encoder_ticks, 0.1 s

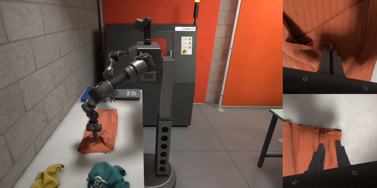R joints 74 33 -121 109 -55 -25 46, 386 -244 111, 0 0 -100, -90 -43 0, 24. L joints 63 29 -113 78 -51 -15 39, 456 266 25, -3 1 -100, 99 -17 -3, 4. Torso joints 946. Base. Camera 109 1522 934, -1 -92 -39, -100 1 1
2888,2426,670,3286,1424,1764,2574,24,2761,2376,763,2934,1468,1877,2492,4,946,0,0,2048

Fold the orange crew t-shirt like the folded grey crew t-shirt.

2888,2426,670,3286,1425,1765,2573,24,2785,2341,756,2881,1414,1953,2450,5,946,0,0,2048
